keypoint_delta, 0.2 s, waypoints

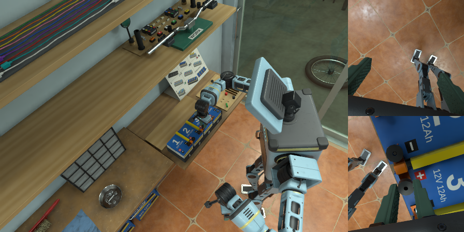R 15 1336 914, 0 100 -1, -70 1 71, 23. L 80 1244 341, 0 100 0, -5 0 100, 104. Base. Camera 1474, -11 79 60, 99 14 0

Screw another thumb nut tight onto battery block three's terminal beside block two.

R500509500484500516516500484 L500500500 B500500500
